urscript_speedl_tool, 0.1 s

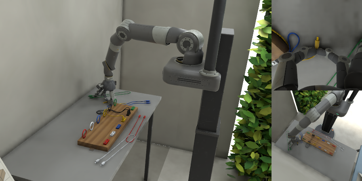R -155 846 1895, 0 100 0, -63 0 78, 0, tips 0 -12 159, 30 124 157, 0 8 161, -30 124 157. Base. Camera 851, 2 37 93, 100 -6 0

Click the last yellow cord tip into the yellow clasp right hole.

speedl(in_tool([-0.001, -0.002, -0.060, 0.00, 0.00, 0.00]), a=5)
rq_move(255)
set_thumb([0.000, 0.062, -0.056])
set_index([0.000, -0.023, 0.019])
set_middle([0.000, -0.077, -0.096])
set_ring([0.000, -0.014, 0.010])
set_base([0.000, 0.000, 0.00])
